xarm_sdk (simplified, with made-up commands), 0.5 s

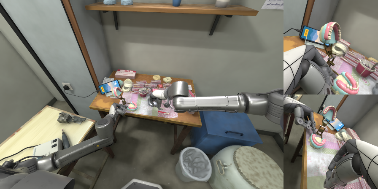R 594 21 73, 2 4 -100, 53 85 4, 0, tips 18 42 123, 19 59 124, 7 48 69, -11 46 61. L 575 212 31, 64 -57 -52, -68 -73 -4, 0, tips 22 -48 87, 18 -54 135, 7 -47 81, -10 -44 71. Camera 134 16 632, 69 14 -71, 19 -98 0
right.set_servo_cartesian([593.8, 20.8, 73.4, 177.6, -0.1, 147.8])
right.set_gripper_position(0)
right.move_thumb(18.1, 41.6, 122.5)
right.move_index(19.3, 59.5, 123.8)
right.move_middle(7.2, 48.2, 68.8)
right.move_ring(-10.6, 45.6, 61.2)
left.set_servo_cartesian([574.9, 212.4, 30.8, -175.4, -58.7, -46.8])
left.set_gripper_position(0)
left.move_thumb(22.5, -47.5, 86.6)
left.move_index(18.2, -54.2, 135.2)
left.move_middle(6.7, -47.3, 80.5)
left.move_ring(-10.5, -43.5, 71.2)

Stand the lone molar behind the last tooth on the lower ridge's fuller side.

right.set_servo_cartesian([586.7, 74.2, 75.0, 177.3, 0.1, 126.3])
right.move_thumb(18.1, 47.4, 120.3)
right.move_index(20.2, 54.4, 121.6)
right.move_middle(7.1, 47.4, 69.3)
right.move_ring(-10.6, 45.7, 61.2)
left.set_servo_cartesian([575.1, 212.5, 30.0, -175.3, -58.7, -46.9])
left.move_thumb(22.6, -47.6, 86.6)
left.move_index(17.1, -59.2, 136.2)
left.move_middle(7.1, -47.3, 80.2)
left.move_ring(-10.3, -42.8, 71.6)
